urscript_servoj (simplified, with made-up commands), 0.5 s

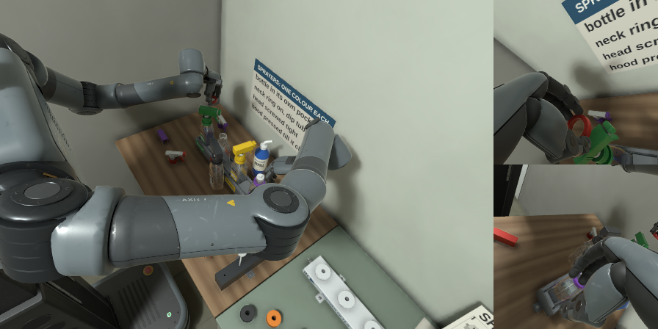R joints 72 46 -80 64 128 -77 -97, 592 -161 223, 0 0 -100, -50 87 0, 36, tips 17 21 124, 26 73 124, 6 73 124, -15 73 121. L joints 22 32 -26 105 4 -93 66, 606 261 276, 3 1 -100, -82 -57 -3, 33, tips 17 -22 123, 26 -69 125, 6 -73 125, -14 -65 121. Torso joints 787. Base. Camera 172 -465 907, 43 48 -77, 81 -58 9
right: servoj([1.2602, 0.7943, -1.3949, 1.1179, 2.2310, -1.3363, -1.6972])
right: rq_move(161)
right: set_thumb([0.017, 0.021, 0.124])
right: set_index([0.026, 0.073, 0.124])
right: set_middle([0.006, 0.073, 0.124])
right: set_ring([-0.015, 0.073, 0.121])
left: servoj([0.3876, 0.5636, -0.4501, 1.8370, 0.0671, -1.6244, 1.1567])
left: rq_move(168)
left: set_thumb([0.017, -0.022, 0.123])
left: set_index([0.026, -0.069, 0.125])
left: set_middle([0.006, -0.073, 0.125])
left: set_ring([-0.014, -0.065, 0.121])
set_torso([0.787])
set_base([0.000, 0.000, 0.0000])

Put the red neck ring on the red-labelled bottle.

right: servoj([1.2605, 0.7945, -1.3949, 1.1187, 2.2311, -1.3358, -1.6964])
right: rq_move(159)
right: set_index([0.026, 0.072, 0.124])
right: set_middle([0.006, 0.072, 0.124])
right: set_ring([-0.015, 0.074, 0.121])
left: servoj([0.4892, 0.3000, -0.6505, 1.6263, -0.1474, -1.8387, 1.5463])
left: rq_move(206)
left: set_thumb([0.019, -0.040, 0.119])
left: set_index([0.025, -0.059, 0.122])
left: set_middle([0.006, -0.065, 0.123])
set_base([0.000, 0.000, -0.0002])
